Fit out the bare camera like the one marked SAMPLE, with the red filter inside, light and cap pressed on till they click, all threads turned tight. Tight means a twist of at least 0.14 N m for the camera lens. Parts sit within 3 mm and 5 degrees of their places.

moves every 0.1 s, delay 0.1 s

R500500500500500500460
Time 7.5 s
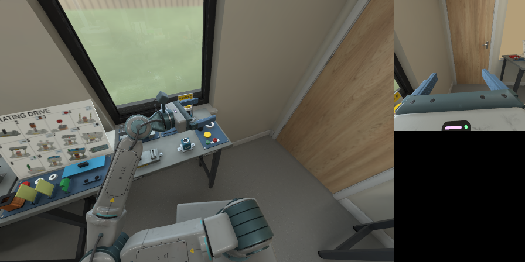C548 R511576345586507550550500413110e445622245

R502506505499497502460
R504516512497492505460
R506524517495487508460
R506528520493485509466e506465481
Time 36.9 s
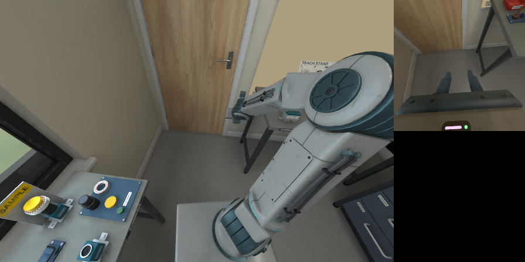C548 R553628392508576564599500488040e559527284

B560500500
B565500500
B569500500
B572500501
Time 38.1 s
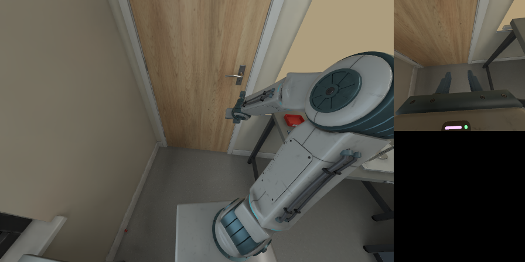C548 R553628392508577564599500488040e559528284

B529500500
B519500500
B509500500
B502500503
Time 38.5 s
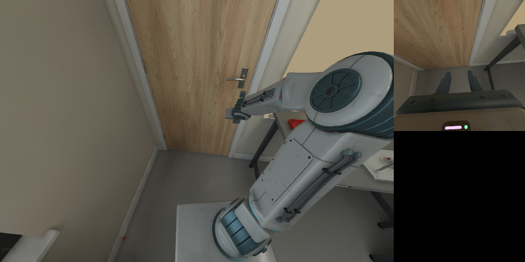C548 R553628392508577564599500488040e559528286

B499500509
B499500519
B500500528
B500500535
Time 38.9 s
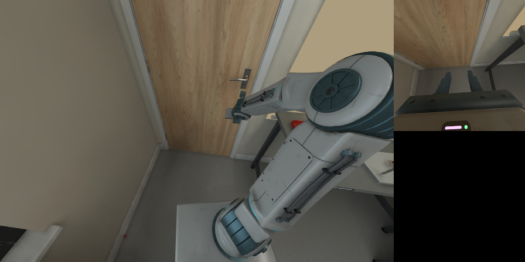C548 R553628392508577564599500488040e559528286

R499500500 B500500541
R499500500500499500500 B500500548
B500500555
B500500561
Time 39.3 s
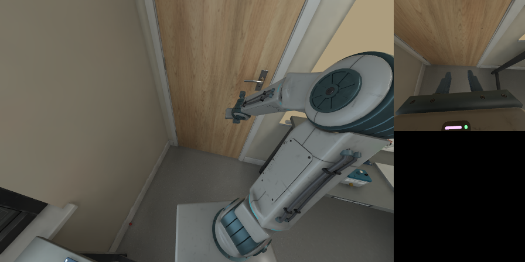C548 R553628392507577564599500489040e560528286

B500500567
B500500572
R499500500 B500500577
B500500580
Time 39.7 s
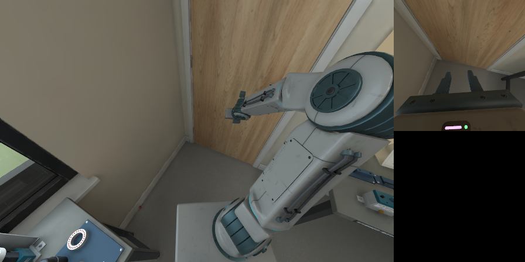C548 R553628392507577564599500489040e560528286

B500500584
B500500587
B500500589
B500500590
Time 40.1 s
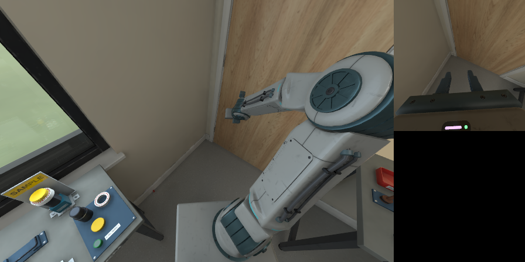C548 R553628392507577564599500489040e560528286

B500500590
B500500590
B500500589
B500500587
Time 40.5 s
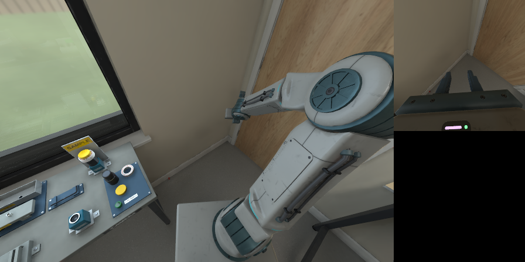C548 R553628392507577564599500489040e560528286

B500500585
B500500581
B500500577
B500500573
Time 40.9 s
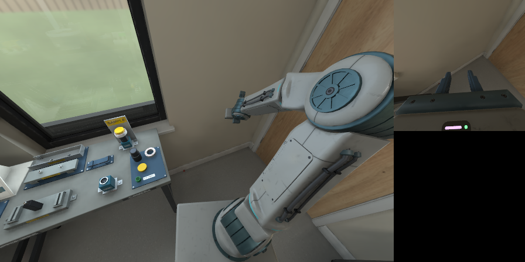C548 R553628392507577564599500489040e560528286

B500500568
B500500562
B500500555
R501500500 B500500549
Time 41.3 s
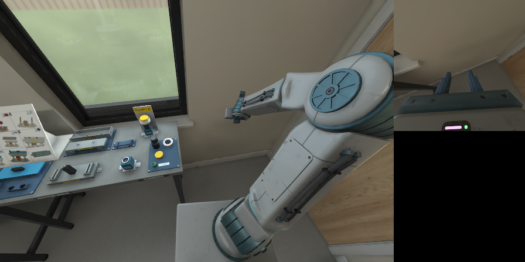C548 R553628392507577564599500489040e560528286

B500500542
B500500534
R501500500 B500500526
B500500519
